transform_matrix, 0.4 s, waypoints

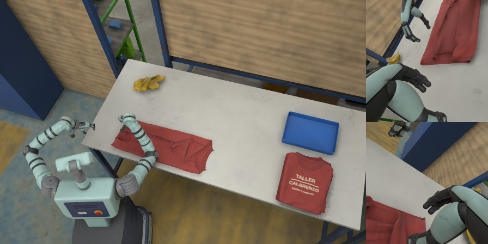R 579 -142 961, 4 3 -100, 74 67 5, 49, tips 12 9 105, 18 70 105, 3 70 105. L 535 97 965, 0 -1 -100, -50 87 -1, 49, tips 12 -9 105, 18 -70 106, 3 -70 106. Base. Camera -554 -721 2877, 51 8 -86, 0 -100 -9
right matrix: -0.669 0.742 0.039 0.579 0.743 0.669 0.026 -0.142 -0.007 0.046 -0.999 0.961; gripper: 0.049; thumb: 0.012 0.009 0.105; index: 0.018 0.070 0.105; middle: 0.003 0.070 0.105
left matrix: -0.868 -0.497 0.003 0.535 -0.497 0.868 -0.007 0.097 0.001 -0.008 -1.000 0.965; gripper: 0.049; thumb: 0.012 -0.009 0.105; index: 0.018 -0.070 0.106; middle: 0.003 -0.070 0.106
base: 0.000 0.000 0.000

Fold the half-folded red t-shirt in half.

right matrix: -0.847 0.531 0.016 0.619 0.532 0.847 0.008 -0.117 -0.009 0.015 -1.000 0.942; gripper: 0.050; thumb: 0.013 0.009 0.105
left matrix: -0.998 -0.060 0.002 0.512 -0.060 0.998 -0.012 0.012 -0.001 -0.013 -1.000 0.946; thumb: 0.013 -0.009 0.105
